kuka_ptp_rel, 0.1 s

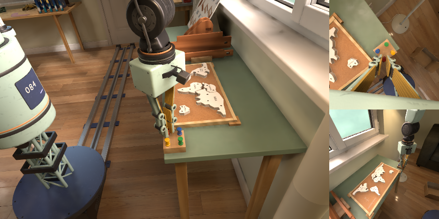R joints 19 51 122 1 8 27, 635 -207 56, 0 0 -100, -72 -69 0, 14. Torso joints 168. Camera 660 -680 504, -4 78 -62, 99 -3 -10

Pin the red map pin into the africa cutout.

PTP_REL {A1 -0.09, A2 -1.12, A3 0.17, A4 -0.03, A5 0.93, A6 0.13}
GRIP(0.4)
